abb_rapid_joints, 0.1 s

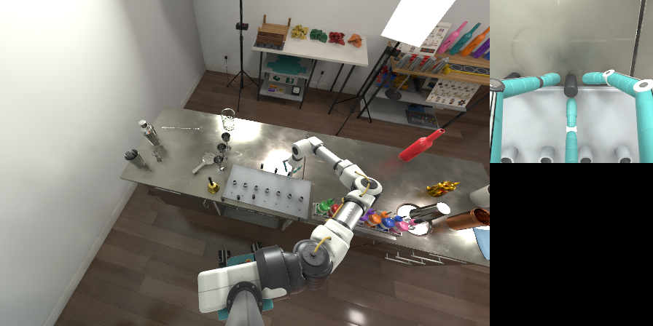R joints 68 61 -87 76 -97 71 -19, 536 -405 36, 0 0 -100, -82 -57 0, 35, tips 0 -24 199, 21 12 199, -21 12 199. Torso joints 538. Base. Camera 41 -23 1146, 49 -8 -87, -17 -98 -1
MoveAbsJ [67.7,60.9,-87.0,75.7,-97.0,71.4,-19.2], vmax, fine, tool0;
g_MoveTo 35.3;
Set_thumb [0.0,-24.2,199.2];
Set_index [20.8,12.1,199.2];
Set_middle [-20.6,12.2,199.2];
Set_torso [537.8];
Set_base [0.0,0.0,0.0];

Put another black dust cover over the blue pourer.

MoveAbsJ [67.2,60.7,-87.1,75.5,-97.1,70.7,-19.2], vmax, fine, tool0;
g_MoveTo 35.4;
Set_index [20.4,11.9,199.2];
Set_middle [-20.1,11.9,199.1];
Set_base [0.1,0.0,0.0];
